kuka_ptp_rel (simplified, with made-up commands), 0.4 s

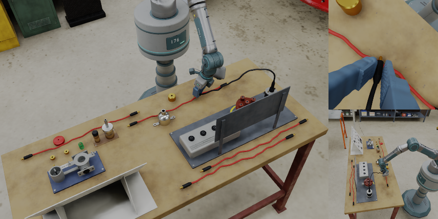R joints 13 58 79 -11 57 -24, 600 -169 34, -27 -10 -96, -31 95 -1, 12. Torso joints 256. Base. Camera 1546 -911 1212, -59 33 -73, 54 84 -6

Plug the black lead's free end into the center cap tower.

PTP_REL {A1 -0.34, A2 -6.23, A3 1.56, A4 6.08, A5 -3.23, A6 -2.91}
GRIP(0.0)
